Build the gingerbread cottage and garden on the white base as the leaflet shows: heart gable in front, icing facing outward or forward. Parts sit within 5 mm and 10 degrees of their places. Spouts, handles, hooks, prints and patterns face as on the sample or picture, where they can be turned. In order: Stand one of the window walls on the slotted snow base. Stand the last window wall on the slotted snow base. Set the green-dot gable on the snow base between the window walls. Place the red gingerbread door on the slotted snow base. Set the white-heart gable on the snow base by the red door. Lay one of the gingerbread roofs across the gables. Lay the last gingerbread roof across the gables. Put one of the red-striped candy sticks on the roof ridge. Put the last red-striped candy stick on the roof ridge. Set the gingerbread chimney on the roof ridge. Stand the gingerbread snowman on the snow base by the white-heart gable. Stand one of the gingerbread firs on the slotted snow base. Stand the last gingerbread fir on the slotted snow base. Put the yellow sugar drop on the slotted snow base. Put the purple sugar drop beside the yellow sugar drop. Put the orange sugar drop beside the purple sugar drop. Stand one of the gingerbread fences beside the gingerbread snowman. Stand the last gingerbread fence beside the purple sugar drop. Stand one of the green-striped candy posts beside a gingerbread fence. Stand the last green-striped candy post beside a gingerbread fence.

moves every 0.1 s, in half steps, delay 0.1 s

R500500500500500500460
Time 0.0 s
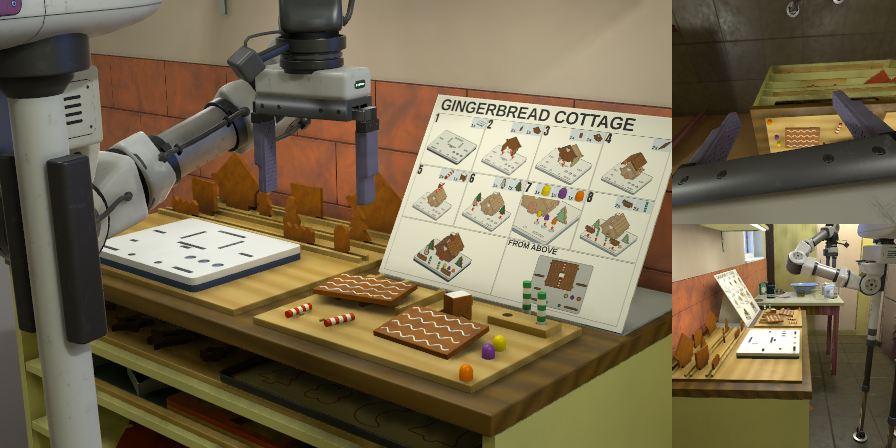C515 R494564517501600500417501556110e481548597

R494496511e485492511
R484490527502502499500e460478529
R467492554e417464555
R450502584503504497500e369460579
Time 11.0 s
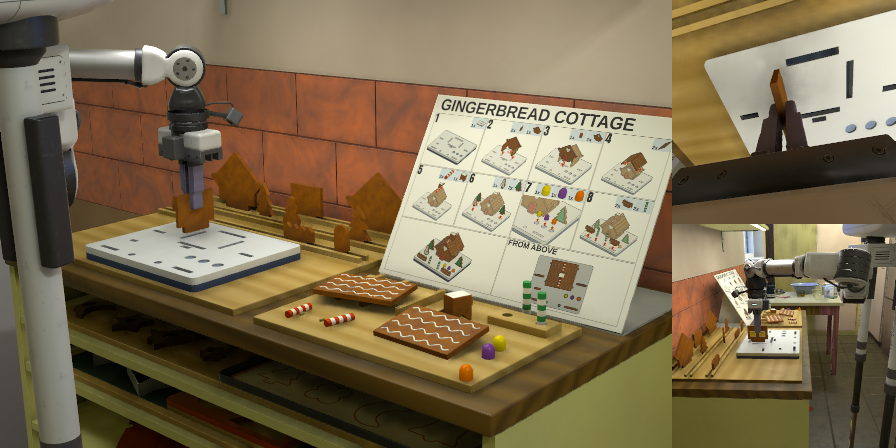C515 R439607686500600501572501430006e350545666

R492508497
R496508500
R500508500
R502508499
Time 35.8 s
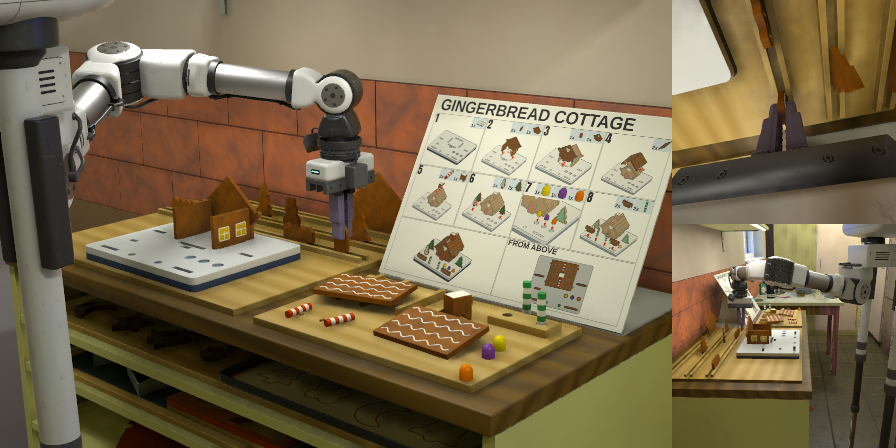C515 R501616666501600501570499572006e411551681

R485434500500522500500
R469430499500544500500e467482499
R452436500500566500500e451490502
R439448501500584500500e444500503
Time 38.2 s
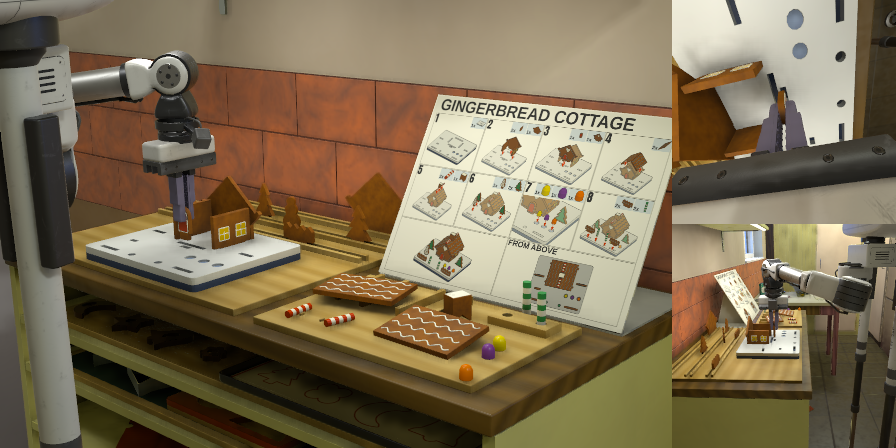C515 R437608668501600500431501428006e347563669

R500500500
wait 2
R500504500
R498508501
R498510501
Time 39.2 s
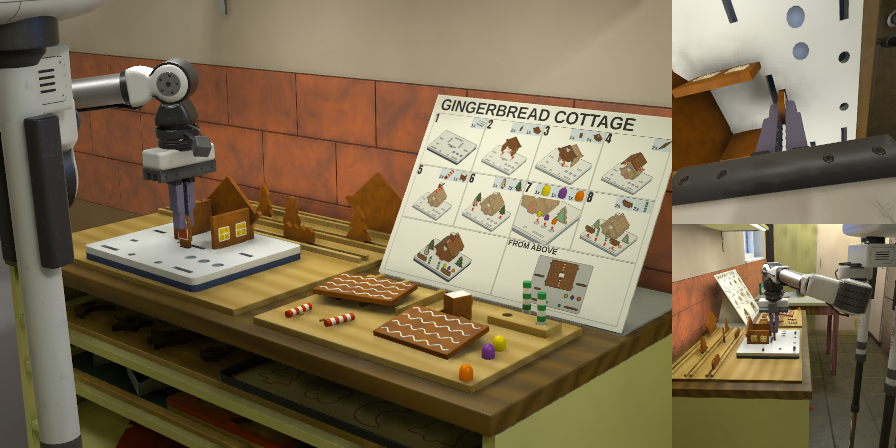C515 R437611668501600500431501428006e346565669

R500510500
R502510499
R500508500
R500506500
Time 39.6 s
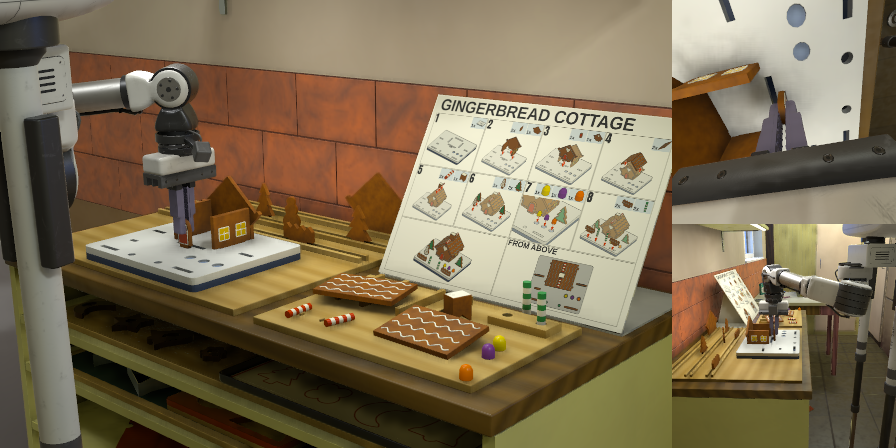C515 R437613668501600501431501428006e346566669

R500502500
hold
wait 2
R500500500500502500512
hold
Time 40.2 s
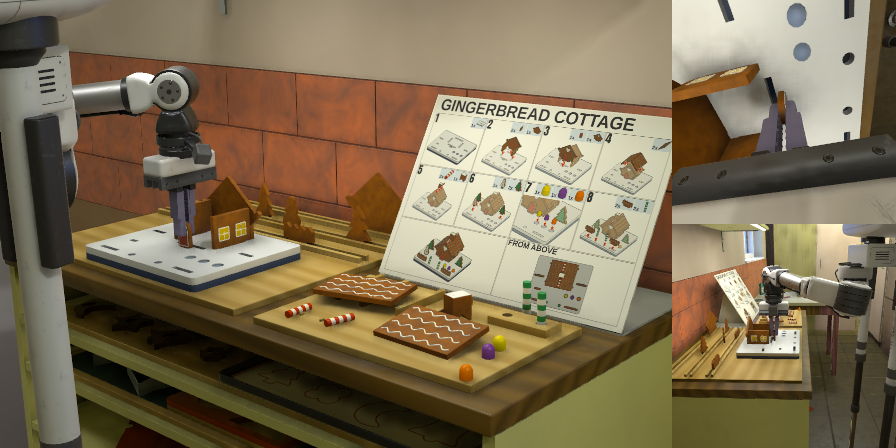C515 R437614668501600501431501428006e346566669

R500500500500500500500
hold
hold
hold
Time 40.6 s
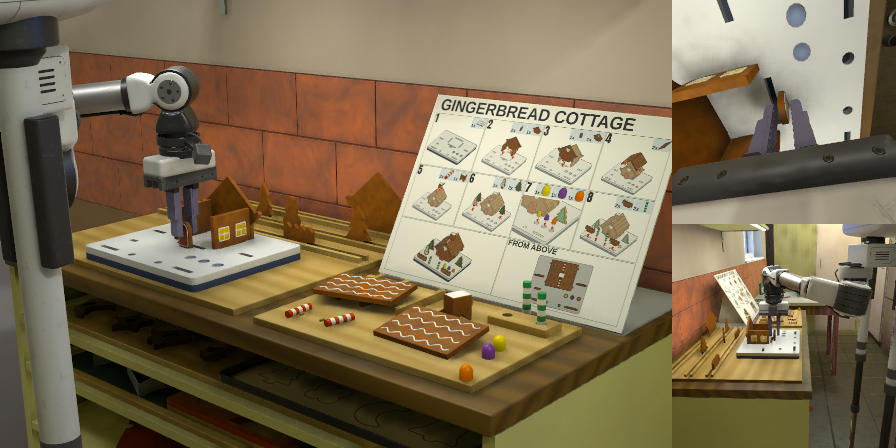C515 R437614668500600501430501428018e346566669

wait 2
R500478500
R503452501
R513426505
R532412512500500500514e533418505
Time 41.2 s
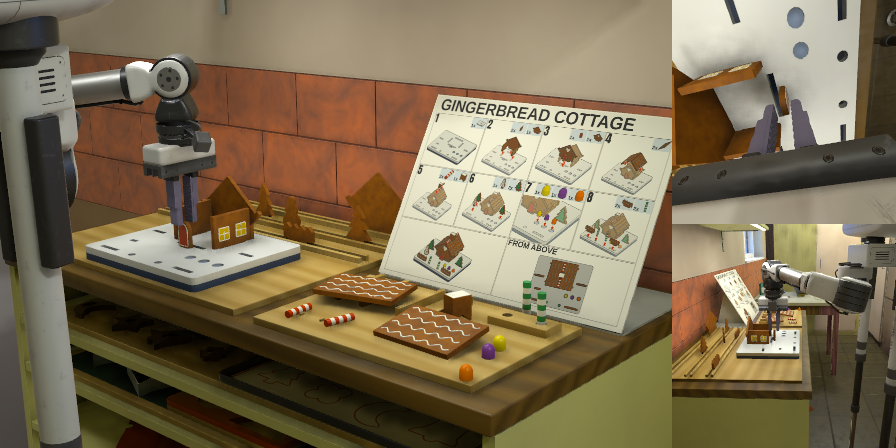C515 R437607668501600501430501428018e347563669

R565418523e565410517
R594432534e595432532
R614454543
R620470547
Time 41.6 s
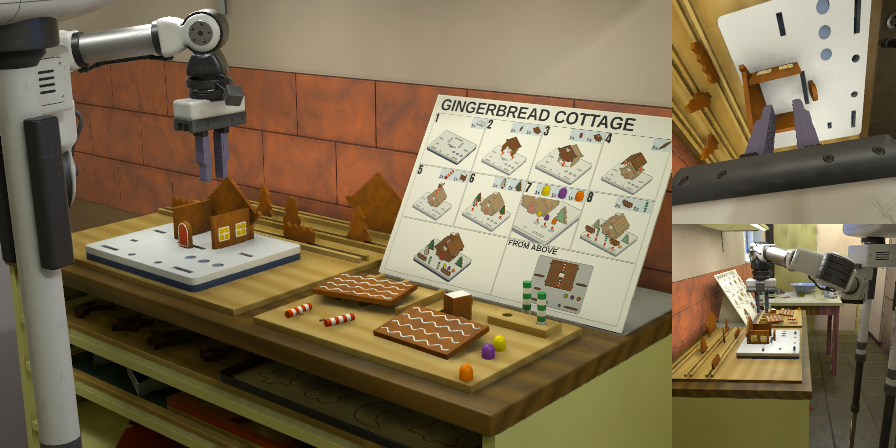C515 R453591673501600501430501428029e360548673

R624480547
R627486548
R627488548
R625488549
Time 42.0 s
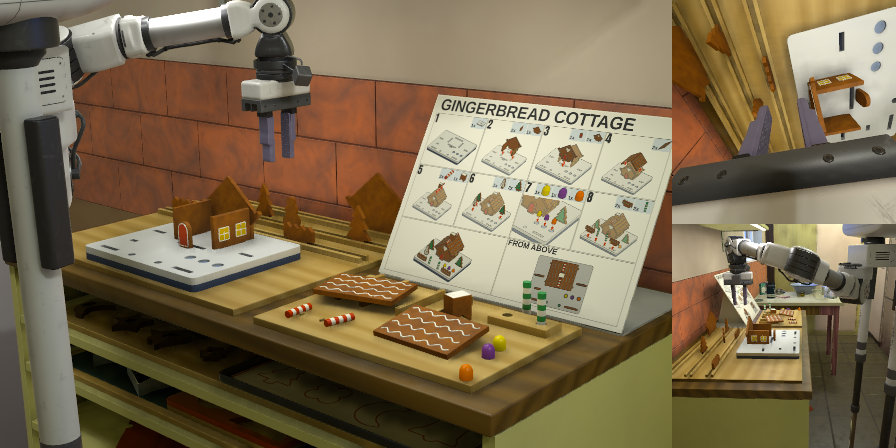C515 R479586683500600500430500428032e386544679

R625490549
R622496548
R612508544
R596522538
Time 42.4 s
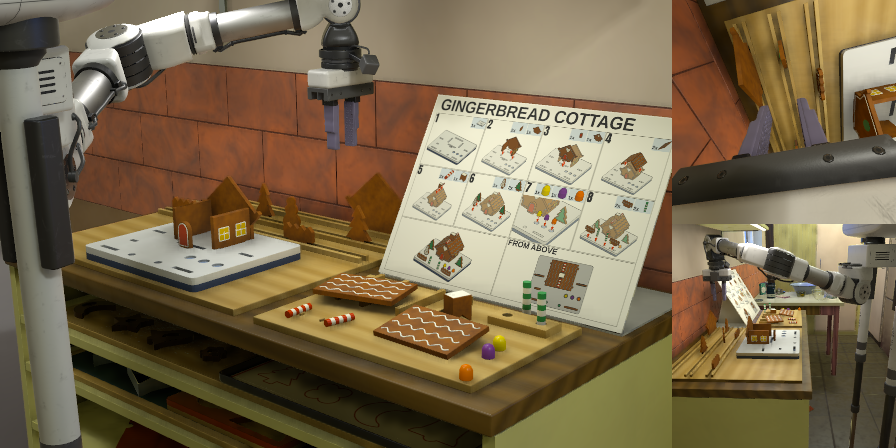C515 R505584692501600500430500428032e413544679

R564532526
R533536516
R510526508
hold
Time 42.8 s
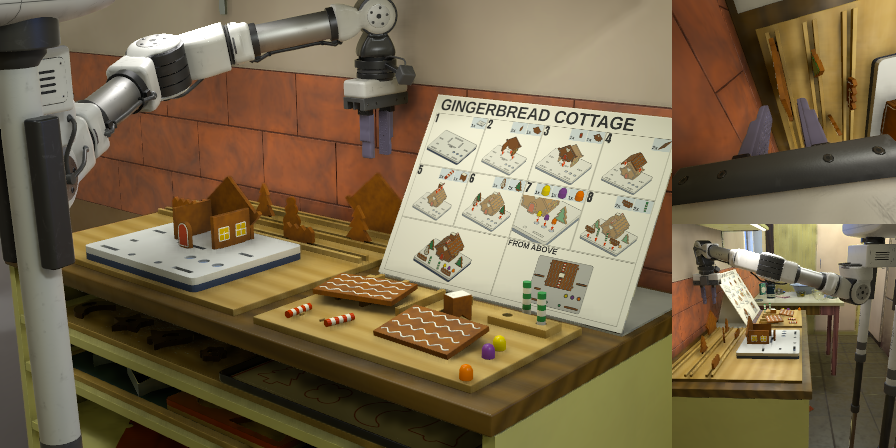C515 R516589696501600500430501428032e429548675

hold
hold
R500514500
R500530500
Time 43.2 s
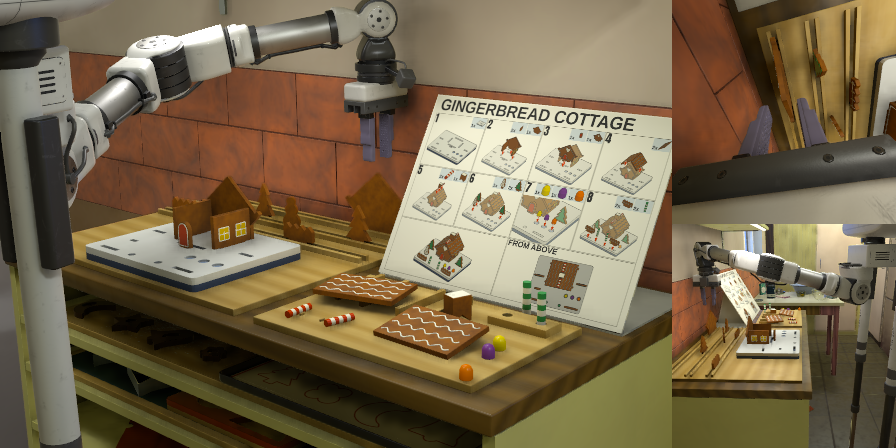C515 R517590697501600501430501428032e429548676

R500548500
R500556500
R500550500
R500534500
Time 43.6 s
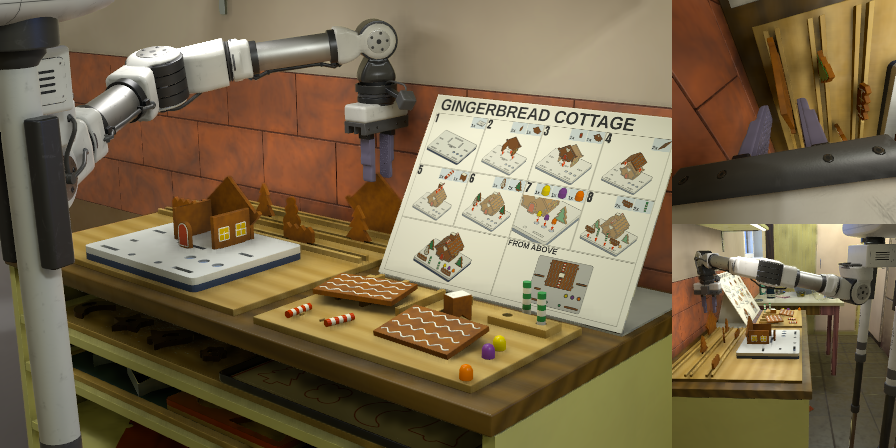C515 R517600697501600501430501428032e428552677

R500516500
hold
hold
R500500500500500500468
hold
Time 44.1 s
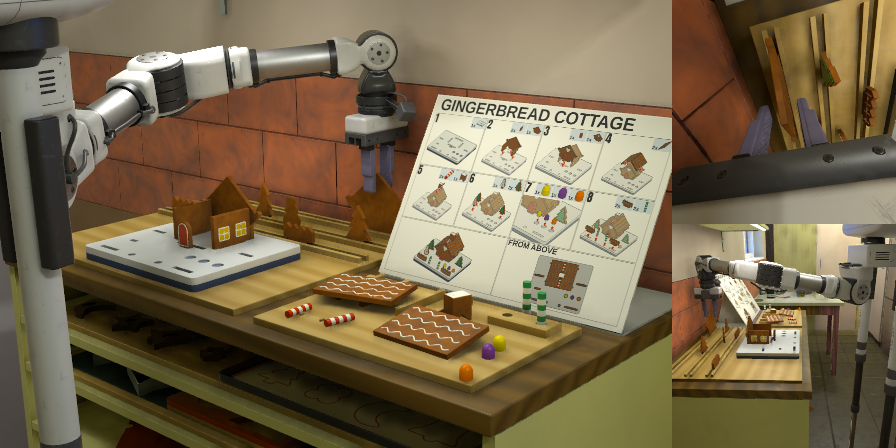C515 R517604697501600501430501428032e428554678

hold
hold
hold
hold
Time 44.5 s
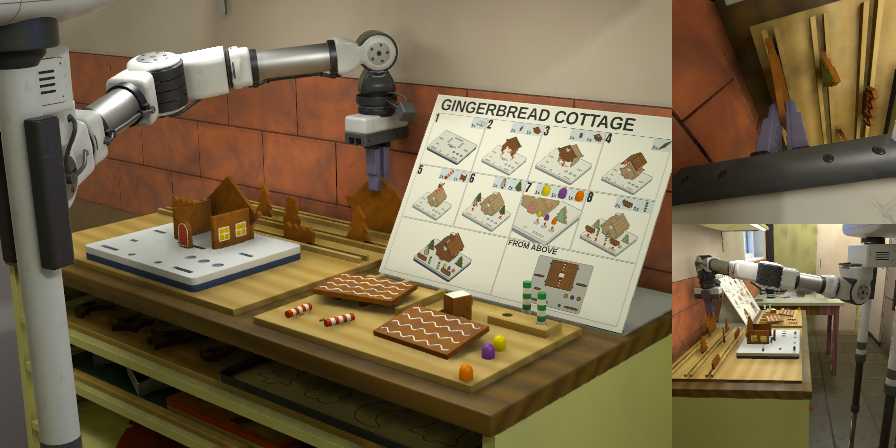C515 R517604697501600501430501428007e428554678

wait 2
R501490502508500494500
R503476503516498486500
R504456505525496473500
R505440502536488462500
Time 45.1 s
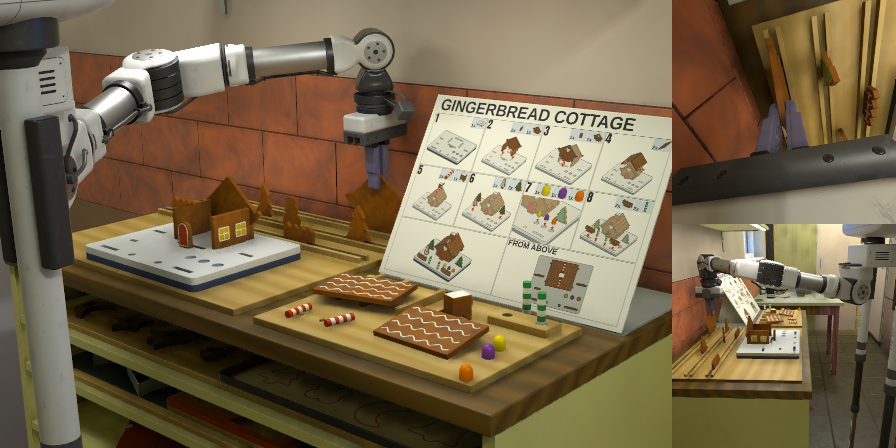C515 R517603697503600504431505428007e425553678

R492432482532474459500
R479432459521458458500
R469442441506444460500e429470499
R462452429494436463500e449496503
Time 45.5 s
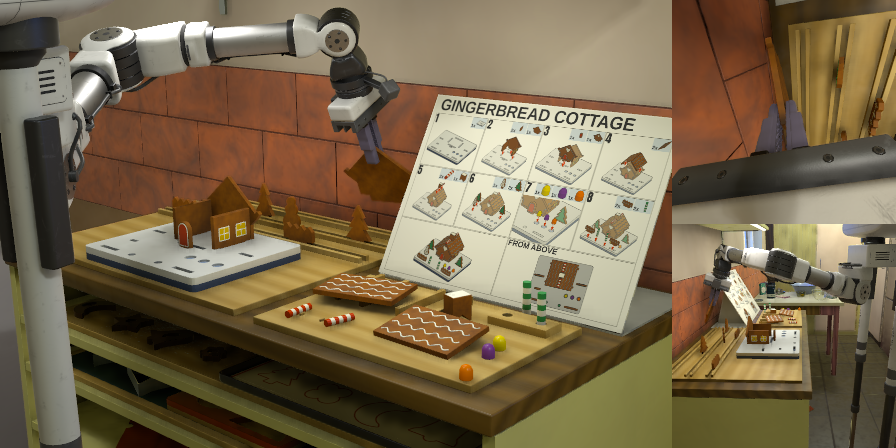C515 R516590695526593526446537424007e408544679

R457460423484432465500e461500502
R453466420477428469500e468488497
R449472420472428471500e473484494
R446476423468428473500e484510503
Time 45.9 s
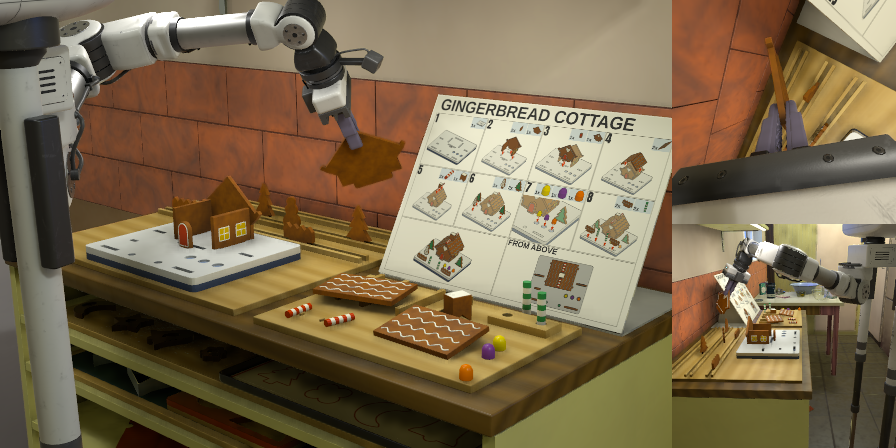C515 R506579678536586537504538408007e398541679

R443476436467426475500e485518507
R436476445466424478500e478506501
R430476457463422481500
R426476467462422484500
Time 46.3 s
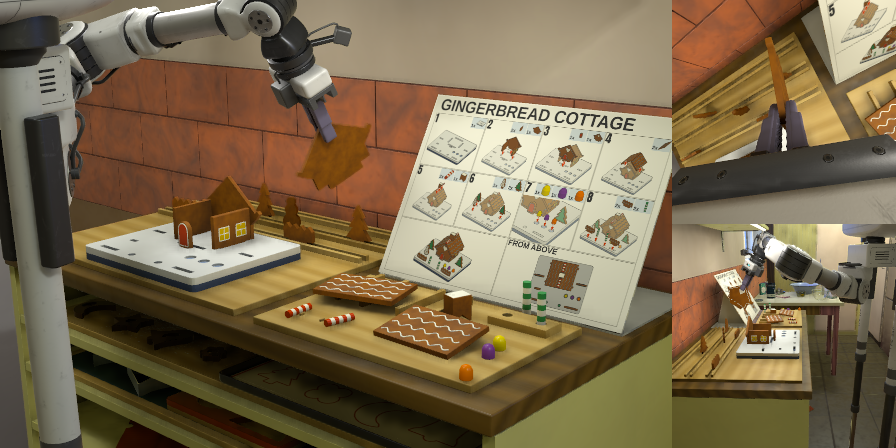C515 R494574664534587535556511418007e393543680

R421476481463422486500
R417476491463422490500
R414476504463424495500e431480478
R414476512464424498500e426478472
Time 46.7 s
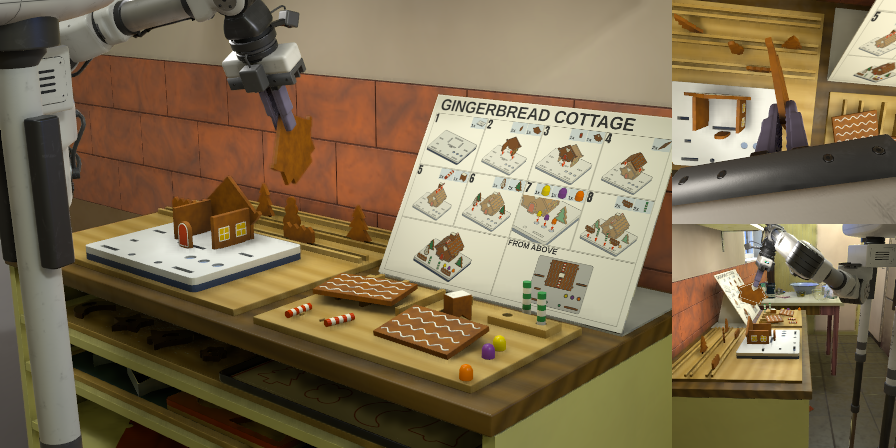C515 R478569659526592528591486461007e382540677

R411478520466424502500e428484471
R410482525469424505500e432490471
R411490527471424509500
R413502526474426510500
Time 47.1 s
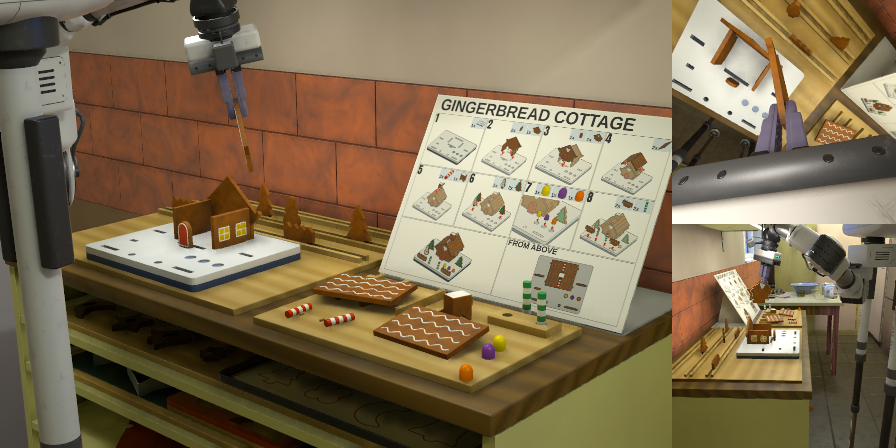C515 R462565662516597517598482511007e367537671

R418524523478432510500
R428548521483442510500
R452576515489460509500
R474596510494476505500e471538500
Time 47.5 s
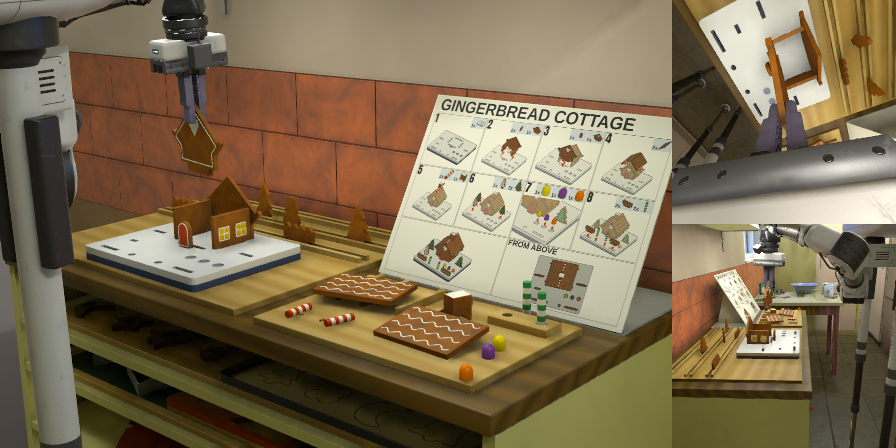C515 R444568667504600505580494560007e353537664

R491600504e482544508
R498594501e490544511
R500572500500500500500
R500548500
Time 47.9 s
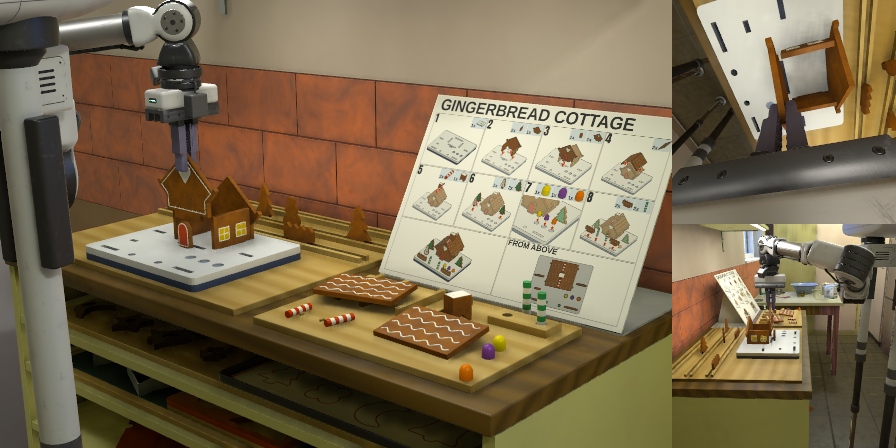C515 R439588669500600501569499572007e349545665

R500522500
hold
hold
hold
hold
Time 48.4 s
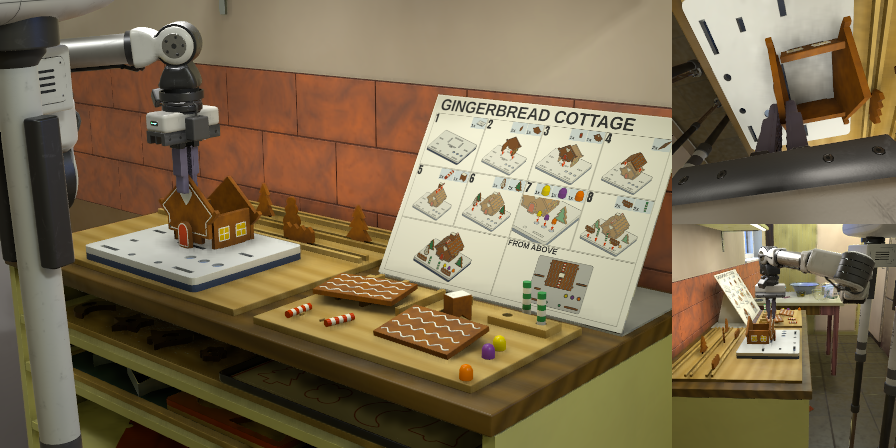C515 R439596669500600501569499572007e349548666

R501502502
R501506502
R503510501
R503510501
R500508500
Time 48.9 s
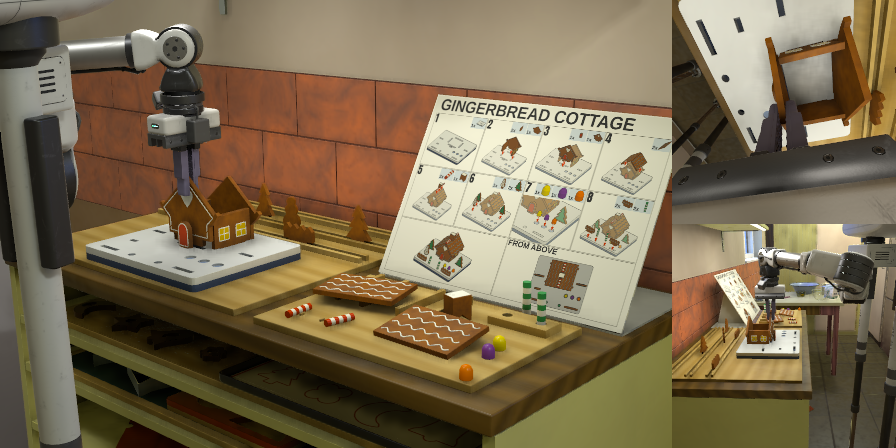C515 R439597670500600501569499572007e349548666

R500508500
R500508500
R500508500
R500508500
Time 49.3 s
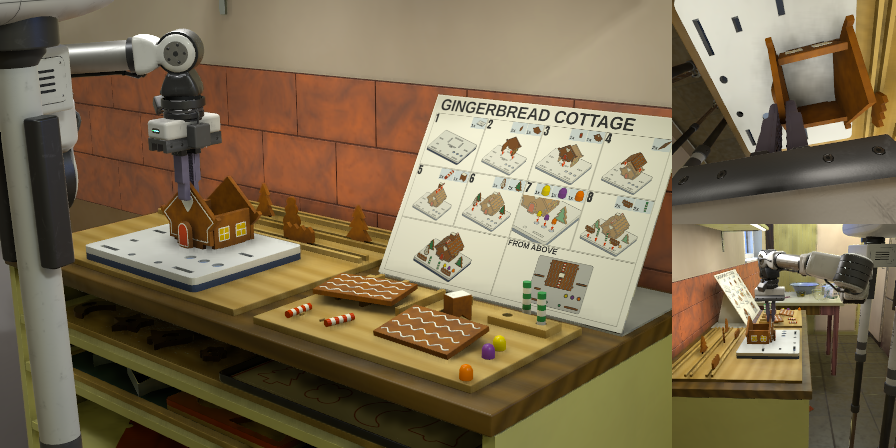C515 R440600670500600501569499572007e349549667

R500510500
R500508500
R500504500
hold
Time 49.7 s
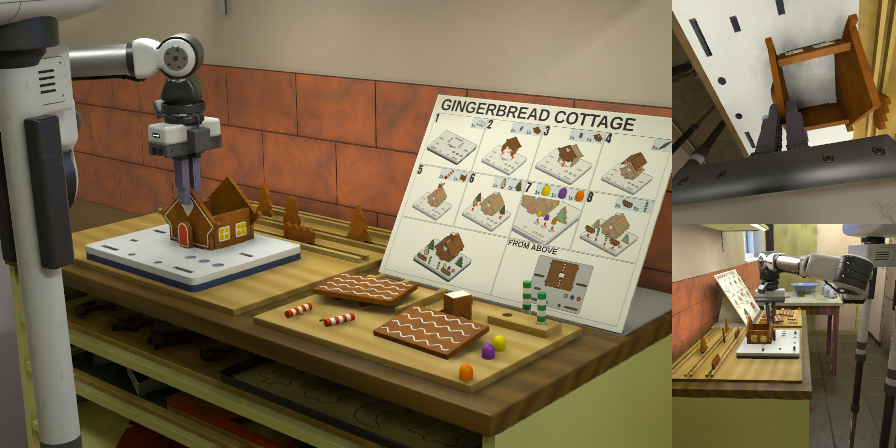C515 R439601670500600501569499572007e349549667

hold
R500502500500500500511
hold
hold
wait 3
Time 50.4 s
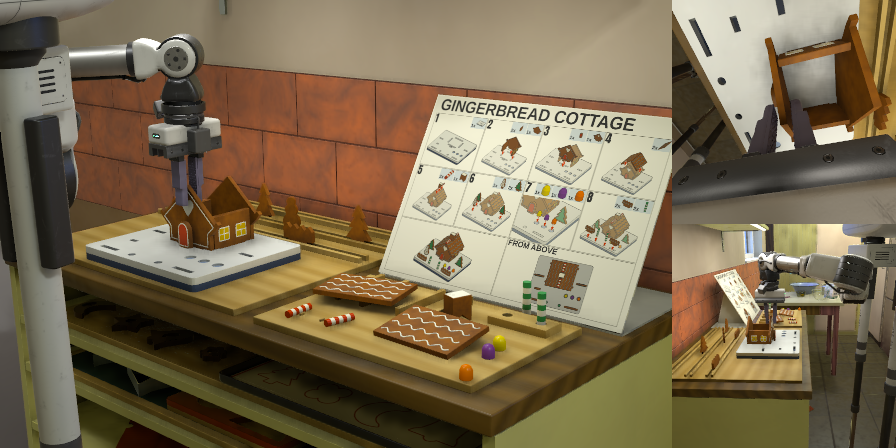C515 R439601670500600501569499572018e349549667

hold
hold
R500478500
R500456500
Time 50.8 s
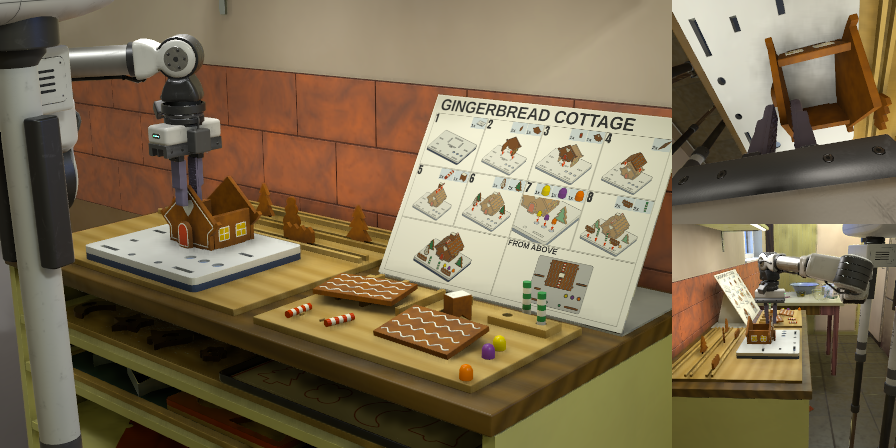C515 R439601670500600501569499572018e349549667

R503444497500504500500
R509446491500512500540
R529460476500534500540e535494519
R548476461500558500540
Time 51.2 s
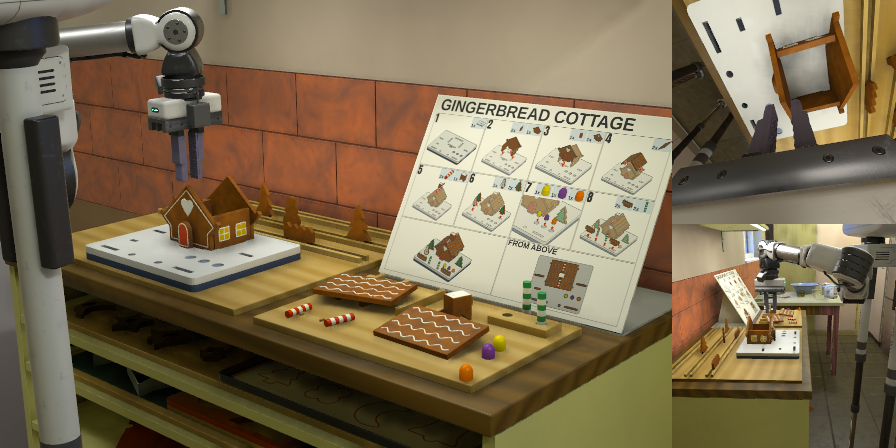C515 R441590668500600501574499567018e350545666

R562496448500576500540
R569508443500586500540
R573518439500590500540
R573522439498590501540
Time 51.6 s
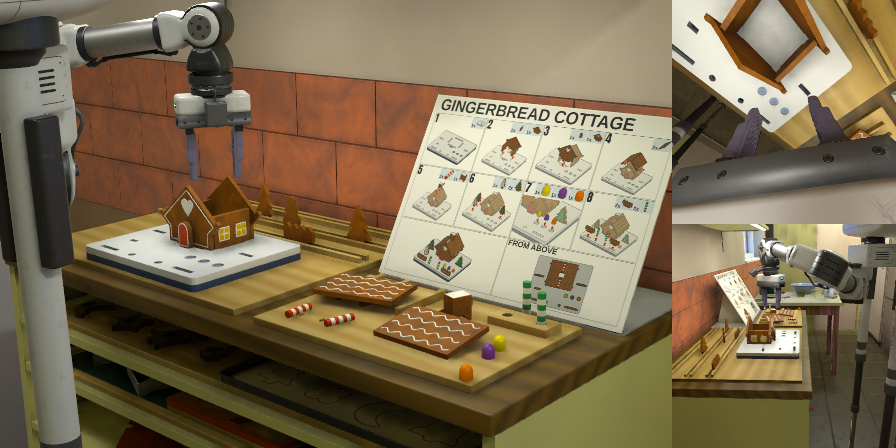C515 R454589657500600501598499517064e364546674

R573526439498588501536e604530537
R574526440499588498500e607532529
R573526439499588498500e606528521
R571524439500588500500e609526513
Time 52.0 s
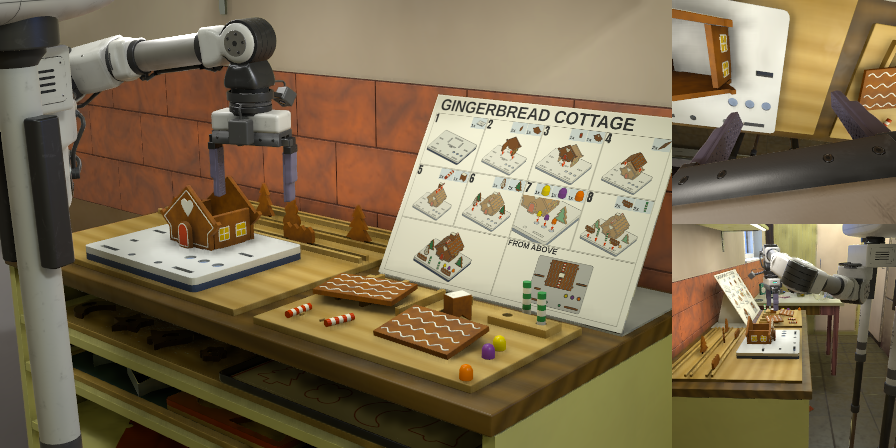C515 R468594646500600501592500461107e386552682

R571524439500588500500
R573526439499588498500
R573526439499590498500e595492486
R572526441499590498500e591488479
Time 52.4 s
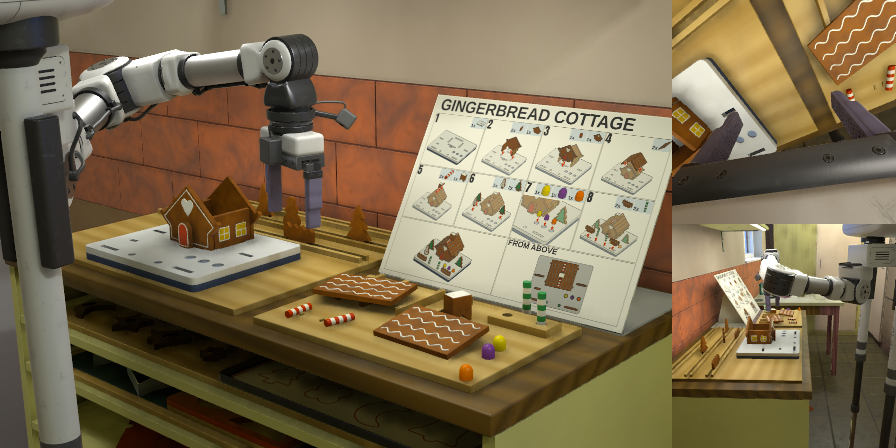C515 R483599633500600501550500414107e409557683

R572526441499588498500e593510478
R571528439499586498500
R565530445499580498500
R556530453500570500500
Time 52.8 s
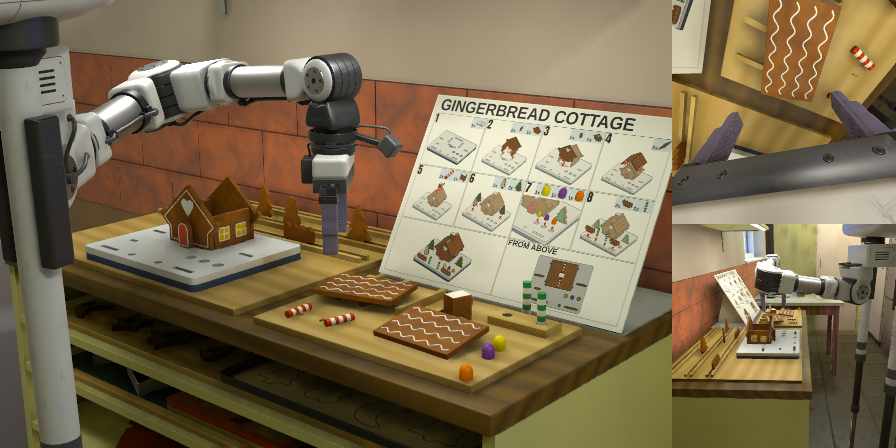C515 R500606618500600500481500402107e429558678

R542528466500550500500
R528524479499532498500
R513514490499516498500
hold
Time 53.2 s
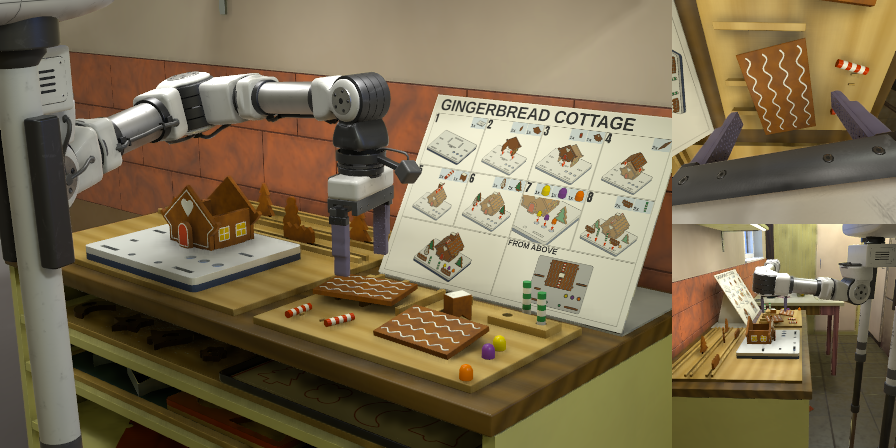C515 R508611612501600500450500414107e441562673

hold
hold
R500500500500500500491
hold
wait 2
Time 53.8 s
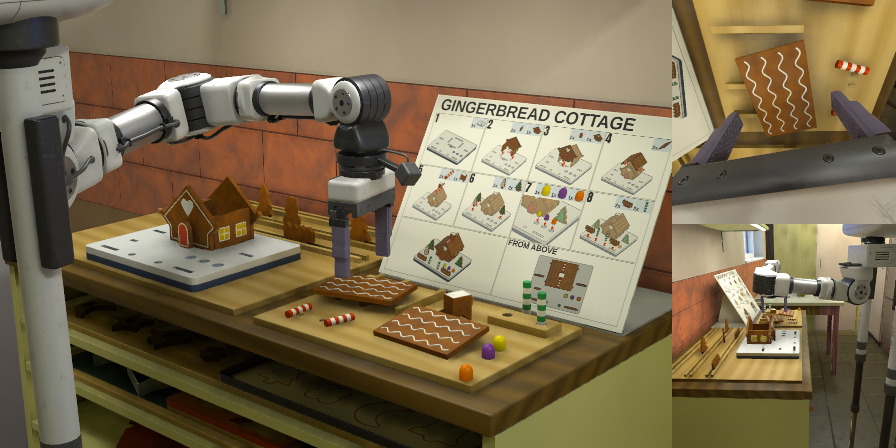C515 R508611612501600500449500414103e441562673

hold
hold
R501512502500498500500
R503524503
R503538503500498500500
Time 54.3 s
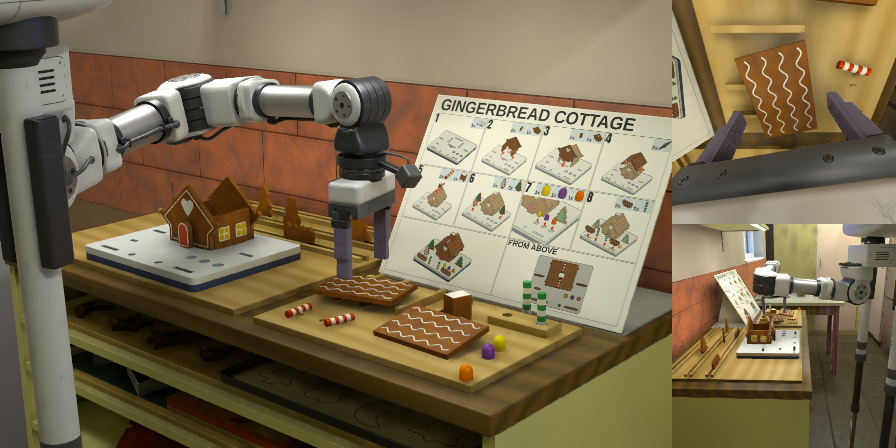C515 R508613612500600500450501414098e441563673

R503544501
R500540500
R500528500
R500514500
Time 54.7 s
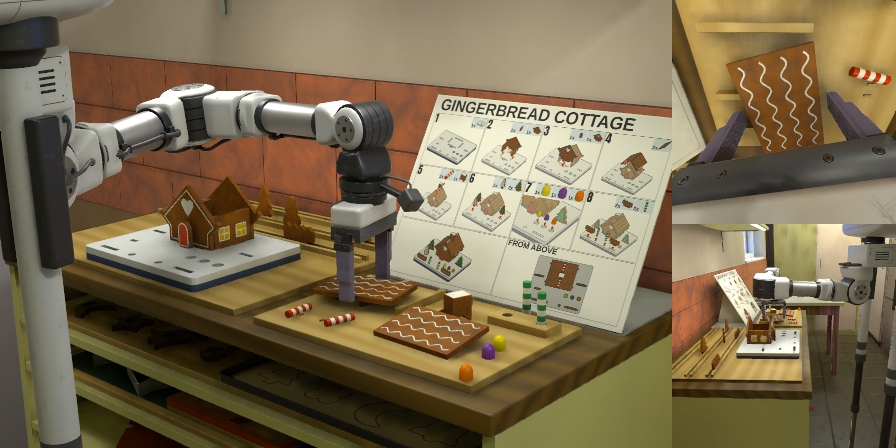C515 R508621612500600500450500413098e441567673

hold
hold
R500500500500500500472
hold
hold
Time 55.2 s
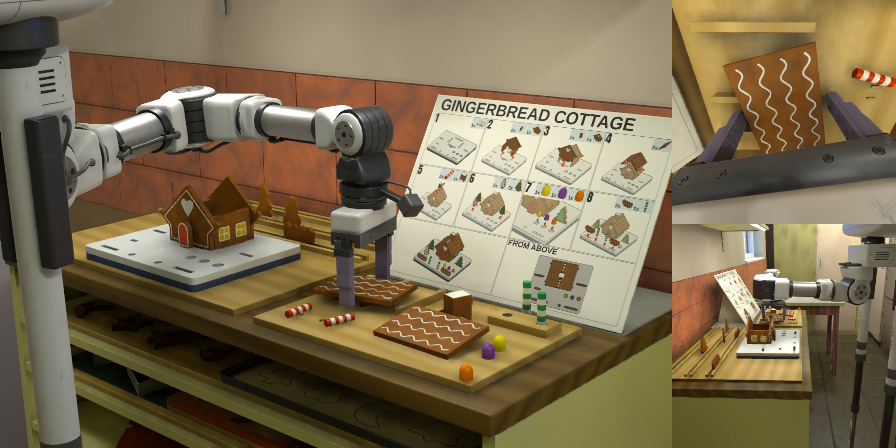C515 R509622612501600500450501413096e441567674

hold
hold
hold
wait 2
R498478501
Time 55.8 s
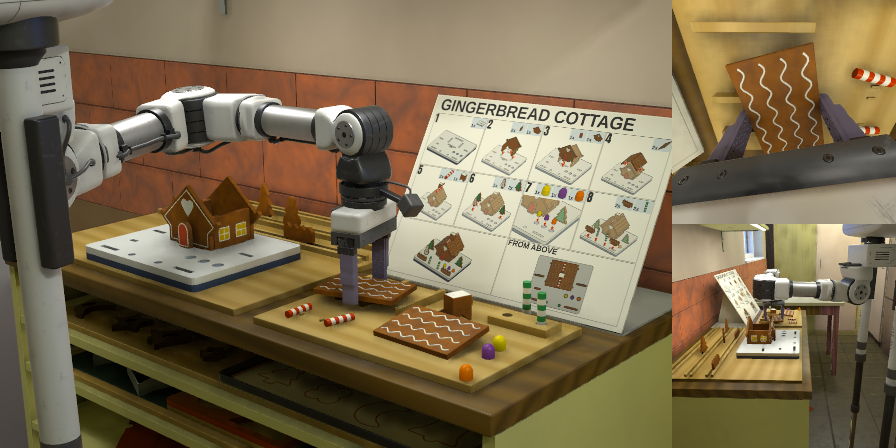C515 R509622612501600500450501413078e441567674

R497452503
R492418510499496498500
R481396522497490497500e466462513
R461392540493482494500
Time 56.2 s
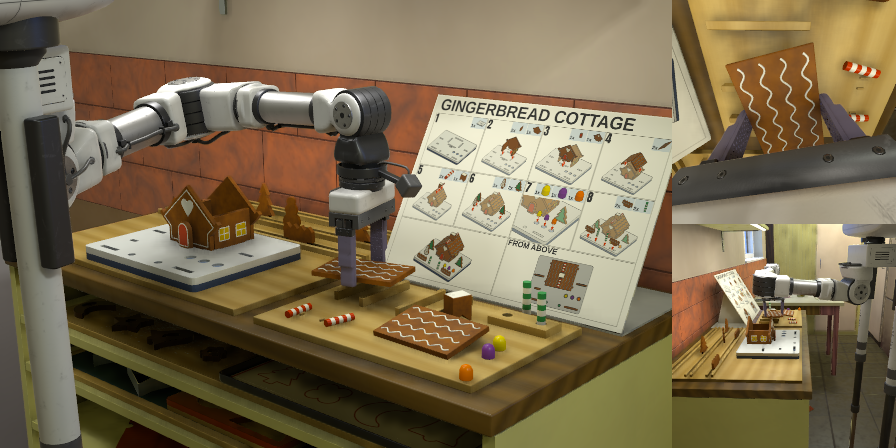C515 R508616612501600500450500413078e440563674

R444406556490474492500
R429428571487468490500
R420450582484464489500
R415470589481460491500
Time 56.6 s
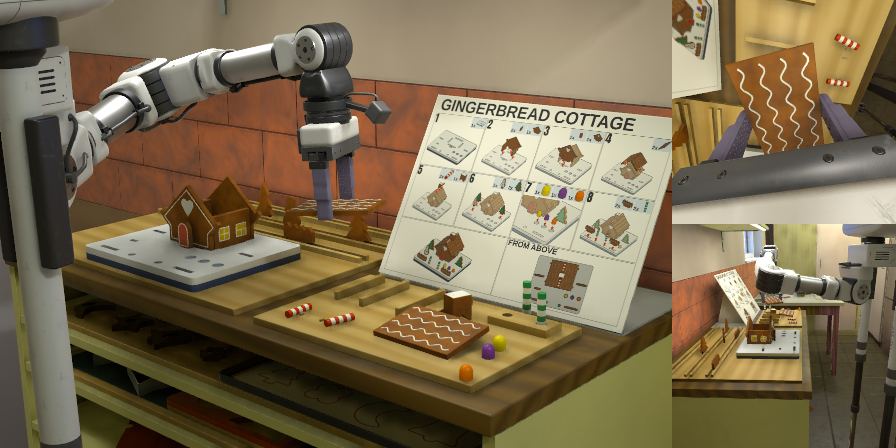C515 R499595622507600495464498407078e422558680

R413480589479460492500e346546519
R411484590479460492500e355554504
R411484590479460492500
R413484589477460493500
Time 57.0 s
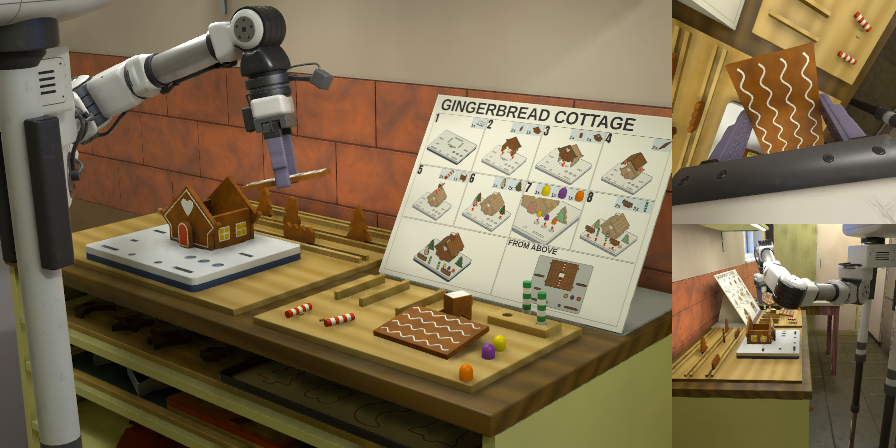C515 R479588643518597483494484402078e390566684

R413484589476462495500
R413482589474462496500e381512459
R413482589472462497500
R411480590472464497500
